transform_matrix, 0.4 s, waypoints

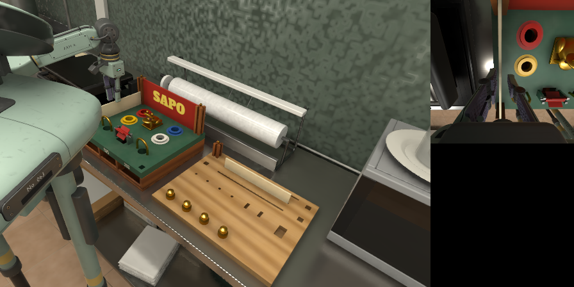R 651 29 167, 0 -1 -100, -47 -89 1, 21. Base. Camera -261 -468 704, 80 7 -59, 17 -98 11
matrix: 0.885 -0.465 0.000 0.651 -0.465 -0.885 -0.008 0.029 0.003 0.008 -1.000 0.167; gripper: 0.021
base: 0.000 0.000 0.000

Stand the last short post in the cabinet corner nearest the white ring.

matrix: 0.885 -0.466 -0.002 0.641 -0.466 -0.885 -0.008 -0.044 0.002 0.008 -1.000 0.221; gripper: 0.040
